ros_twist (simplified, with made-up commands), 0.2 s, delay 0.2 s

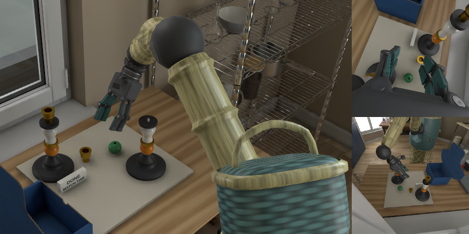R 747 -546 191, 12 55 -83, 98 -21 0, 59. Camera -18 499 1191, 37 -71 -60, -86 -50 7

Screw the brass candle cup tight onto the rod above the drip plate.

twist: {linear: {x: 0.037, y: 0.012, z: -0.037}, angular: {x: -0.35, y: -0.09, z: 1.57}}
gripper: {position: 0.059}
